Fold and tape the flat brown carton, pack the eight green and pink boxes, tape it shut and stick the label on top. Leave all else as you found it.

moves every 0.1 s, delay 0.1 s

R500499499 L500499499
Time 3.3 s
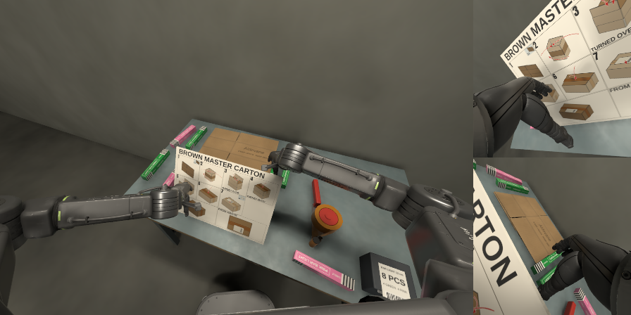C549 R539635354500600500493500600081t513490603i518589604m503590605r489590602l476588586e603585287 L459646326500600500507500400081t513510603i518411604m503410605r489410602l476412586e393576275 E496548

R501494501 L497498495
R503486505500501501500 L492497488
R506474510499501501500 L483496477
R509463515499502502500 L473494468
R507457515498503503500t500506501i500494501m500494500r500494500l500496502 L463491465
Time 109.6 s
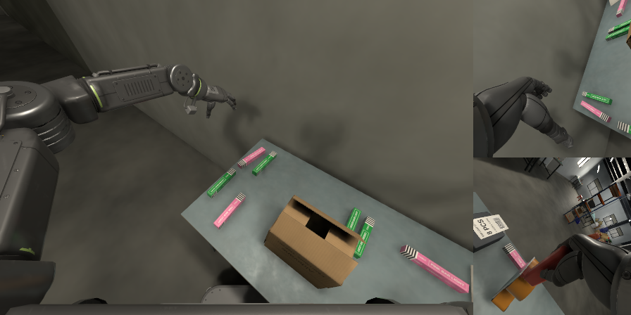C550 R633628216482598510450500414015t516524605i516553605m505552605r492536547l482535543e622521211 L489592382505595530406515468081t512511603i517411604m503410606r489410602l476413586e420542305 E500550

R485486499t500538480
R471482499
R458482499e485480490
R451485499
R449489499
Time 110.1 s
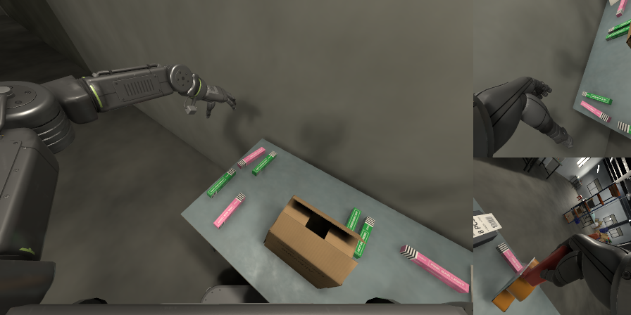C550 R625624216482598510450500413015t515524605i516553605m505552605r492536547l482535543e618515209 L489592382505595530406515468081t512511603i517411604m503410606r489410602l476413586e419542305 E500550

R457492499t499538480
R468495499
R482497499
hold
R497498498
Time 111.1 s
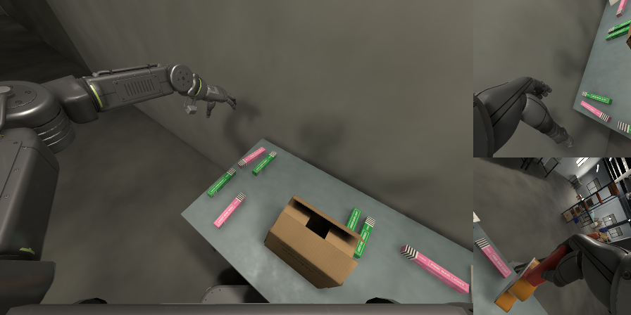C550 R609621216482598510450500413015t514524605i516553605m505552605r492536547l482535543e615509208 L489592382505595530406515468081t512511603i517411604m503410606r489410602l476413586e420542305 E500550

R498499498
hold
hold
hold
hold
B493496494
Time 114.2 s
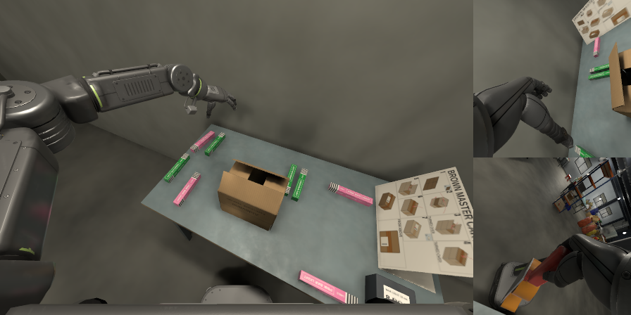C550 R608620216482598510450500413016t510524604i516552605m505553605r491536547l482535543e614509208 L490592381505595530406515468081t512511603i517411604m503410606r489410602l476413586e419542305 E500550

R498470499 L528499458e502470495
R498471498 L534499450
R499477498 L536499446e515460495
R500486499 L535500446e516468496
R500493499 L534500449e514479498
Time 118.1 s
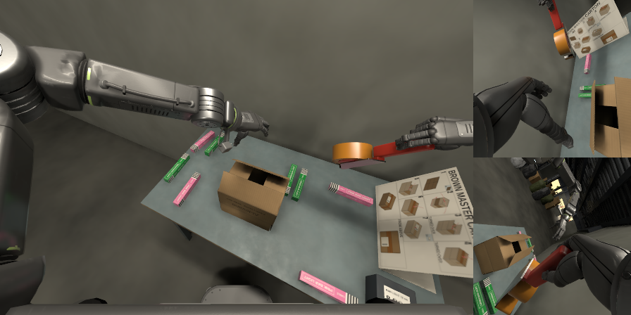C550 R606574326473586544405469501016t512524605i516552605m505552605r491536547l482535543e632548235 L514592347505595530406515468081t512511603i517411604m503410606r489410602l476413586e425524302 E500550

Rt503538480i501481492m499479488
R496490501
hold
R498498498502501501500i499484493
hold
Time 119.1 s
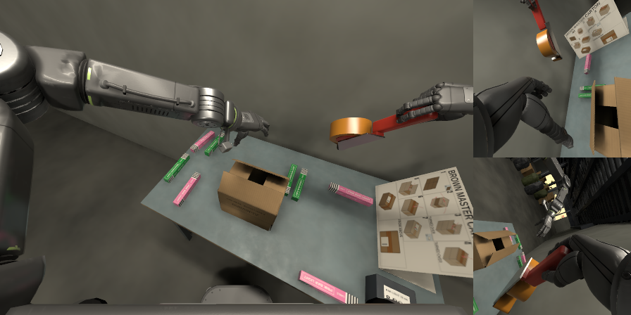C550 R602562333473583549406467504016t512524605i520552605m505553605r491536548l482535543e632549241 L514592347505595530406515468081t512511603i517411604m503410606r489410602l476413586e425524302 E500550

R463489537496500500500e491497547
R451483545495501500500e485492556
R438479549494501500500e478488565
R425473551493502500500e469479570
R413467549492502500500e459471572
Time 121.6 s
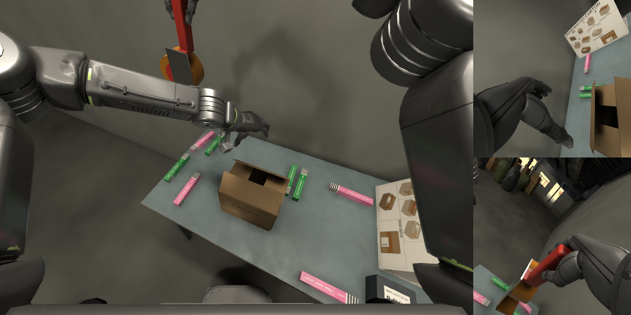C550 R474521364477597513412474539016t512524605i520552605m505553605r492536547l482535543e553509299 L514592346505595530407515468081t512511603i517411604m503410606r489410602l476413586e426524301 E500550

R502498497
R503498496
R503498496500501500500
hold
hold
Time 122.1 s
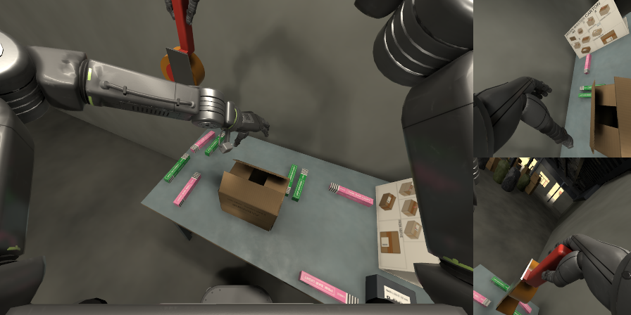C550 R475521364477597513412474540016t512524605i520552605m505553605r492536547l482535543e554509299 L514592346505595530407515468081t512511603i517411604m503410606r489410602l476413586e426524301 E500550

hold
R501501497 L501493500499498501500
R501503497 L502486503498497502500
R501506498 L504475508496494503500
R502506498 L507466511495490504500
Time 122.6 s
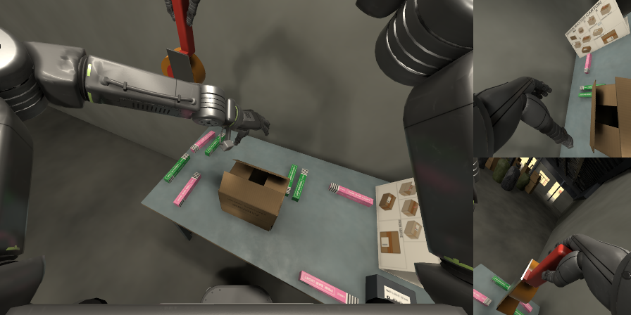C550 R475522364478597512412475540016t512524605i520552605m505553605r492536547l482535543e554509299 L515590347504596529407514466081t512511603i517411604m503410606r489410602l476413586e427522301 E500550

R502508497 L515459513492484504500
R501509497 L524458511489479504500e539480499
R501511497t506538480m499478486 L536468503487475501500e550482499
R501512498 L544480492488472499500
R501512497 L546490481491471496500e551488496
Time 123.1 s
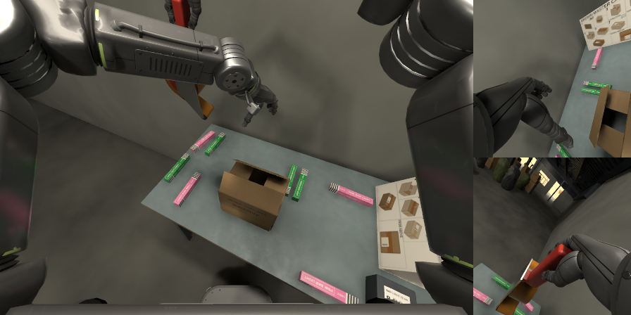C550 R475526364478597513412475540016t512524605i520552605m505553605r492536547l482535543e557510299 L521575352493599515418503443081t512511603i517411604m503410606r489410602l476413586e441512300 E500550

R501510497 L544494473494471494500e544491494
R500508497 L536494469497474493500e534492493
R499506498 L528492469498477493500e524496495
R498506498 L519490475499483494500e515499498
R499505498 L511491482500488496500e509501500
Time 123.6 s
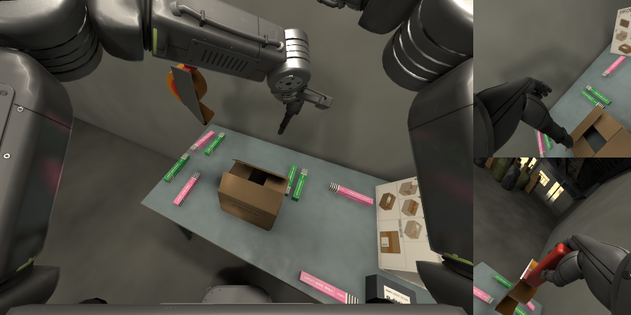C550 R475531364478597513412474540016t514524605i520553605m506553605r492536547l482535543e558511300 L539571341497600503448501415081t512511603i517411604m503410606r489410602l476413586e458507297 E500550

R499503498 L505494489500493498500e505502500
hold
R500499498
hold
L500499498
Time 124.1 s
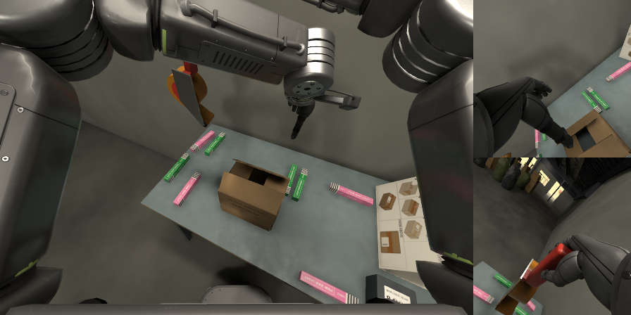C550 R475533364478597512412474540016t514524605i520553605m506553605r492536547l482535543e559512300 L542569337501600502458502409081t512511603i517411604m503410606r489410602l476413586e461506296 E500550

hold
hold
R499498498 L501499498
hold
Rt503538480i497483493 L501499498
hold
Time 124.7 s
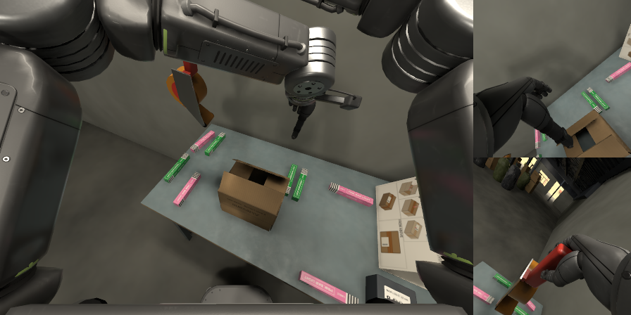C550 R474533364478597512412474540016t514524605i520553605m506553605r492536547l482535543e558512300 L543569337501600502458502409081t512511603i517411604m503410606r489410602l476413586e461506296 E500550

hold
R500499498 L500500498
R500502498e497505501 L500503498e500506502
R500507498e497510501 L500508498e500511502
R500512497e497516501 L500514498e500517501
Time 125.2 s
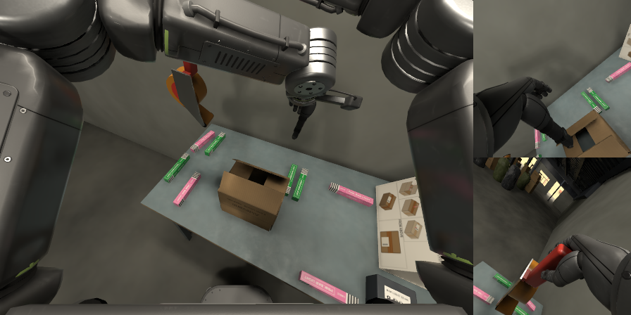C550 R474533364478597512412474540016t514524605i520552605m506553605r492536547l482535543e558512301 L543569337501600502458502409081t512511603i517411604m503410606r489410602l476413586e461506296 E500550

R500518498e498522501 L499519498e500522501
R500523498e498526501 L499524498e500526501
R500528498e499529502 L499529498e500529502
R500530497e500530502 L500532499e501531503
R500529497e500530502 L500531499e501531503
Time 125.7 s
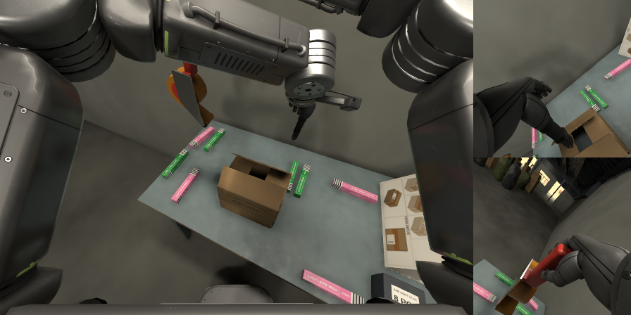C550 R474534364478597513412474540016t514524605i520552605m506553605r492536547l482535543e558510300 L543570337501600502458502409081t512511603i517411604m503410606r489410602l476413586e461505296 E500550

R500527498e499529502 L500528498e500529502
R500524498e498528502 L500526498e500528502
R500522498e497527501 L500523498e500527501
R500524497e498528501 L500525498e500528501
R500526498e498529501 L499526498e500529501
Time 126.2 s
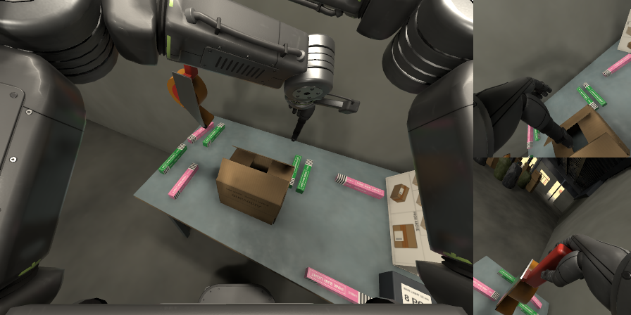C550 R474534364478597512412474540016t514524605i520552605m506553605r492536547l482535543e559511301 L543571337501600502458502409081t512511603i517411604m503410606r489410602l476413586e461506297 E500550

R500527498e498530502 L499528498e500529502
R500524498e498529502 L499526499e500528501
R500524498e498529502 L500526499e500528501
R500524498e498529501 L500525498e500528501
R500525498e498529501 L500526498e500529502
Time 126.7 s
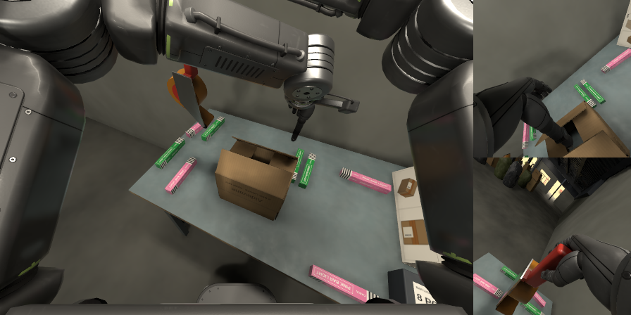C550 R474535364478597513412474540016t514524605i520552605m506553605r492536547l482535543e559511301 L543571337501600502458502409081t512511603i517411604m503410606r489410602l476413586e461506297 E500550

R500525497e498528501 L500526498e500529502
R500524497e498528501 L500526498e500528501
R500525498e498529501 L500526498e500529501
R500525498e498530502 L499526498e500529501
R500525498e498529502 L499526499e500529501
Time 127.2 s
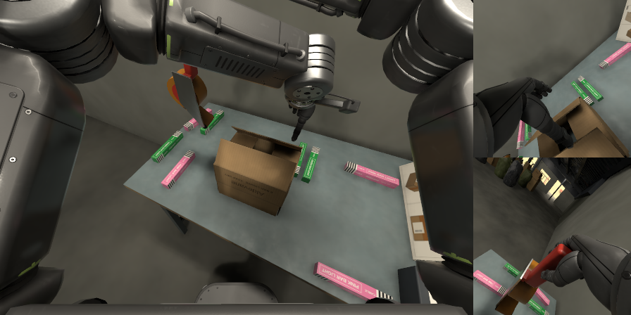C550 R474535364478597512412474540016t514524605i520552605m506553605r492536547l482535543e559511301 L543571337501600502458502409081t512511603i517411604m503410606r489410602l476413586e461506297 E500550

R500525498e498529501 L499526499e500528501
R500525498e498529501 L500526499e500529501
R500525498e498529501 L500526498e500529501
R500522498e497528501 L500524498e500528501
R500518498e496526500 L500520498e499526500
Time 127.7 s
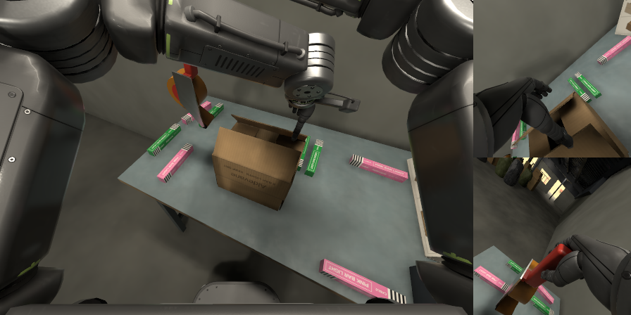C550 R474534364478597512412474540016t514524605i520552605m506553605r492536547l482535543e559511301 L543570337501600502458502409081t512511603i517411604m503410606r489410602l476413586e461506297 E500550

R500513498t503537481e497521501 L500514499e499520500
R499507498e497514501 L500508498e499513501
Re498506502 Le500506501
L499501498
R500499498
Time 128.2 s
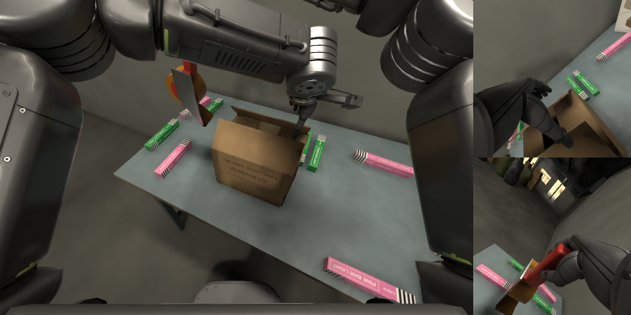C550 R474533364478597513412474540016t514524605i520552605m506553605r492536547l482535543e558512301 L543569337501600502458502409081t512511603i517411604m503410606r489410602l476413586e461507296 E500550

hold
hold
L500500499
L499504500
L497513501e497514509
R500501498500500501500 L496521502e494522515
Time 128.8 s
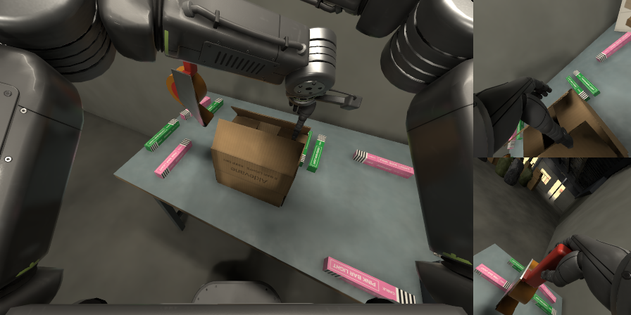C550 R474533364478597513412474540016t514524605i520552605m506553605r492536547l482535543e558512301 L543569337501600502458502409081t512511603i517411604m503410606r489410602l476413586e461507297 E500550

R501508498500499501500 L497527502e494528517
R501515498 L498529501e497528516
R502519497499499501500 L499530499e499526513
R502520497 L500530498e499526512
R502521497499499501500 L500531498e500527512
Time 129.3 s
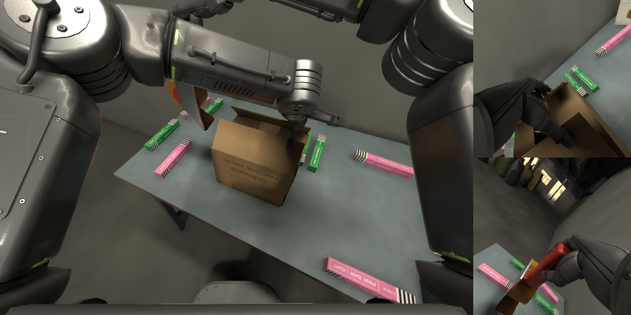C550 R475538364477597512412474540016t514524605i520552605m506553605r492536547l482535543e560514302 L542580338501600502458502409081t512511603i517411604m503410606r489410602l476413586e459517302 E500550

R502521498499499501500 L500530499m501501500e501525510
R502520499 L500530499t501498501m501502500e501522508
R501516499499500501500 L500526499t501497501e501521507
hold
Lm501502501
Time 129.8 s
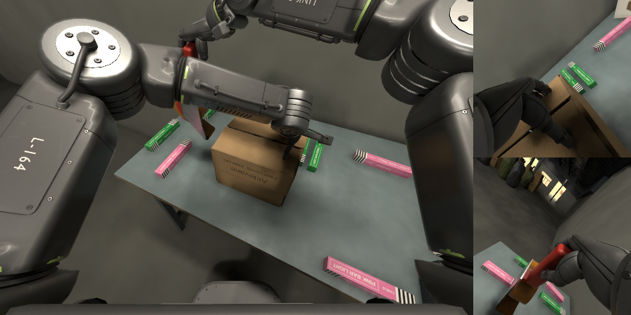C550 R475547364476597509412474539016t514524605i520552605m506553605r492536547l482535543e563518304 L542591339501600503458503409081t512510603i517411604m503409604r489410602l476413586e459526307 E500550

L499508499499500500500m501502501
R501498499
hold
hold
hold
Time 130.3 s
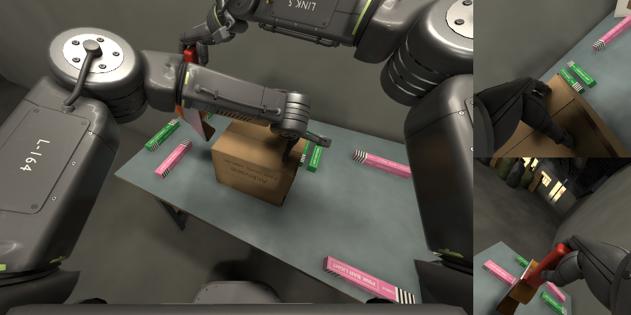C550 R475548364476597509412474540016t514524605i520552605m506553605r492536547l482535543e563518304 L542592339501600503458503409081t512510603i517411604m504410604r489410602l476413586e459527307 E500550

L500508498m500502502
hold
Lt501499500
hold
Lm500503502
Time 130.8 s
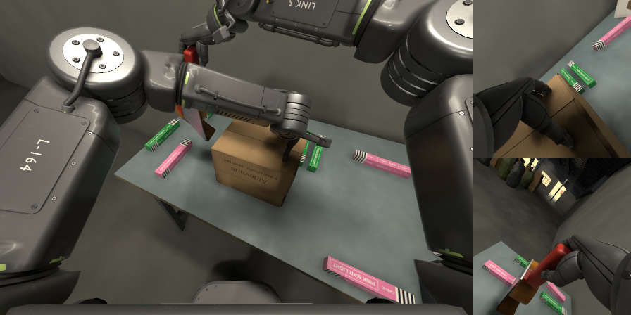C550 R475548364476597509412474540016t514524605i520552605m506553605r492536547l482535543e564518304 L542592339502600503458503409081t512510603i517411604m503410605r489410602l476413586e459527307 E500550

hold
Lt502499500
hold
Lt502498500
hold
Lt503497501
Lt503496502
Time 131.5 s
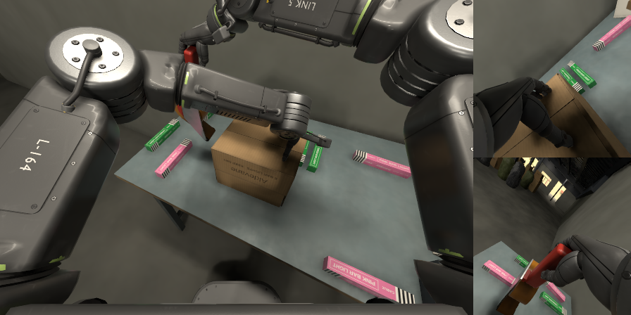C550 R475548364476597509412474540016t514524605i520552605m506553605r492536547l482535543e564518304 L542592339502600503458503409081t512510602i517411604m503409605r489410602l476413586e459527308 E500550

Lt503494502m500504501
Lt503495501
Lm500504502
Lt503496501m500505502
Lt503497500
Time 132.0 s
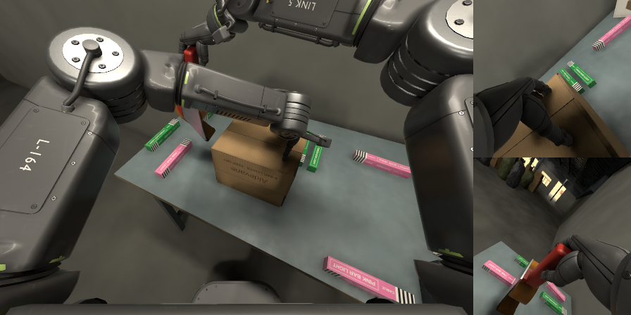C550 R475548364476597509412474540016t514524605i520552605m506553605r492536547l482535543e564518304 L542592339501600502458503409081t512509603i517411604m503408605r489410602l476413586e459527308 E500550

Lt503498500
Lm500507501
Rt502537481
hold
Lm500507502
hold
Lm500508502
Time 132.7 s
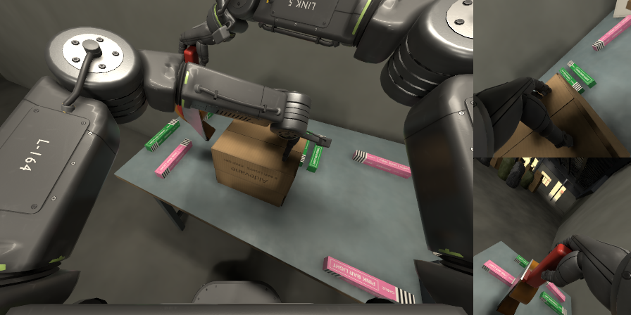C550 R475548364476597509412474540016t513524605i520552605m506553605r492536547l482535543e564518304 L542592339501600502458503409081t513510602i517411604m503409605r489410602l476413586e459527307 E500550

hold
hold
Lm500509502
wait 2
R502499499 Lt504497501
R508500495500500499500 Lm500510503
R514501490499500498500
R521501486498500496500
R523501485498500494500 Lm500510502
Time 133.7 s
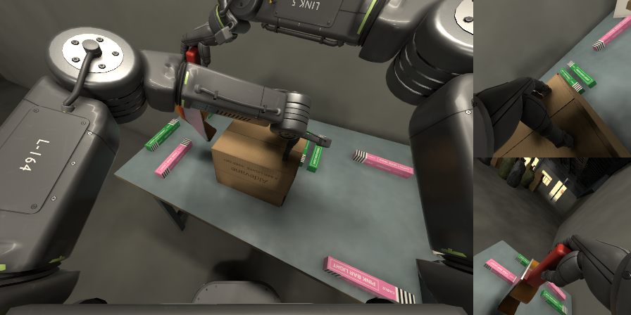C550 R477548363477597509412475540016t513524605i520552605m506553605r492536547l482535543e566517303 L542592339502600503458503409081t513510602i517411604m504409605r489410602l476413586e459527307 E500550

R519500488496500491500
R513498492494500488500
R508497495493500484500
R507496496492501482500 Lm500510502
R507496496492501481500
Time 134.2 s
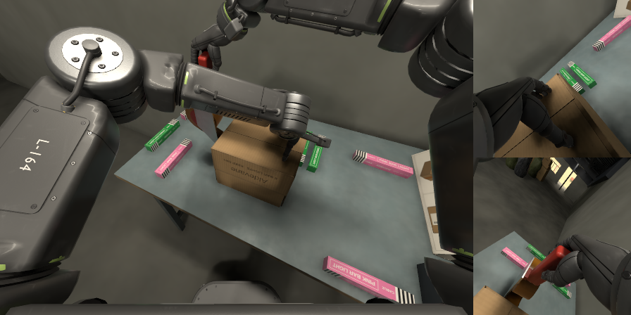C550 R485549358492600502409492541016t512524605i520552605m506552605r492536547l482535543e567513301 L542592339502600503458504409081t513510602i517411604m503410605r489410602l476413586e459527308 E500550

R508496496492501482500 Lt503496501
R508495496493500484500
R507494497494500487500t505536482i497482493m498476486 Lm499510501
R506492497
R505489498t506533484i496478491m498472485 Lm499510501
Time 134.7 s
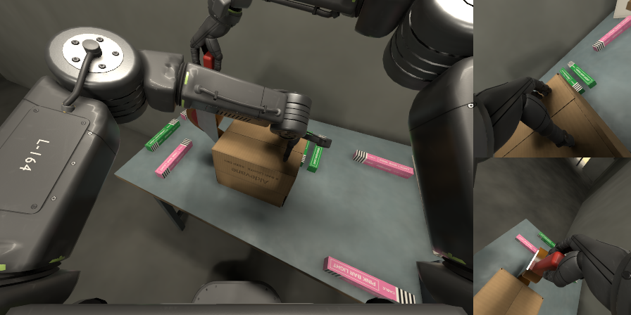C550 R488547356513599492410515541017t511526604i521555605m506557605r492536547l482535543e557510300 L542592339502600503458504409081t515511603i517411604m504410605r489410602l476413586e460527307 E500550

Re484496497 Lt500496501
R504495497 Lt499496501
hold
Lm498510502
Lt498495500
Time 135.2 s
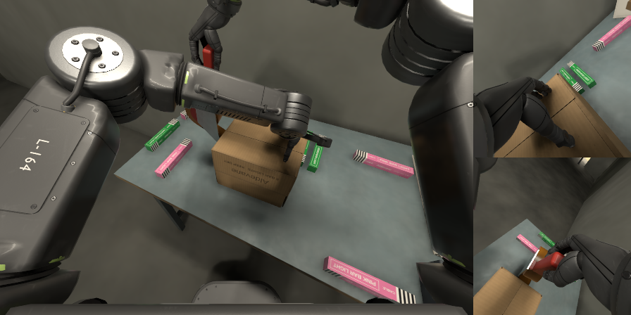C550 R488544356513599492410516541017t511527604i522555605m506558605r492536547l482535543e555509299 L542592339502600503458503409081t515511602i517411604m504411605r489410602l476413586e460527307 E500550

Rt507533484
Lt498495501m499509503
Lt498495501
R506497499
R510492500497501496500 Lt497494501
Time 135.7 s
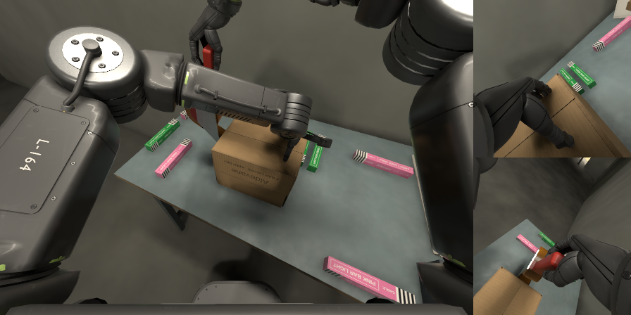C550 R488544356513599492410516541017t512527604i522555605m506558605r492536547l482535543e555508299 L542592339502600503458504409081t514511602i517411604m503411605r489410602l476413586e459527307 E500550

R514486500497501498500
R517484499496501499500t508533484i494477490e497495497 Lt496495501
R520483498497501500500e503492495
R523483497498501502500e512492494 Lt496495501
R527486496499501505500t507531485i500474490
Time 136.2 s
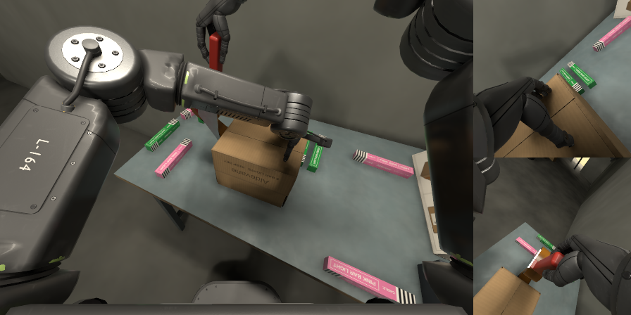C550 R493538356507599491409511541018t513527604i516557605m504558605r492536547l482535543e558507298 L542592339502600503458504409081t514510602i517411604m503410606r489410602l476413586e460527307 E500550

R530490494500501507500 Lt495495501
R532494493500502508500
R532497492500501509500
R532499491501501509500
R532501490501500509500 Lt495495500m499509501
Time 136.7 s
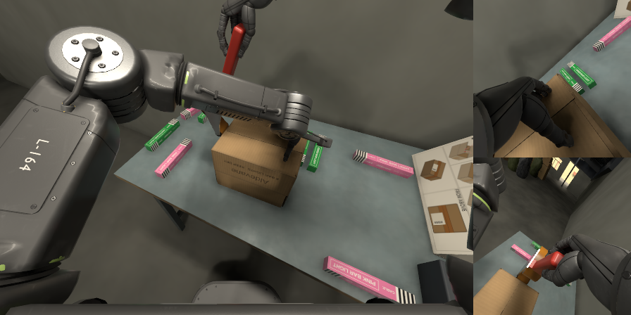C550 R504534354489599494410492542018t514527604i522556605m505557605r492536547l482535543e576506294 L542592339502600503458504409081t514510603i517411604m503410606r489410602l476413586e459527307 E500550

R531503490501500509500
R530504491501500508500
R528504491501500507500t505533484i494476490 Lt495495501
R525503490501500504500 Lm500510502
R523503490500500501500
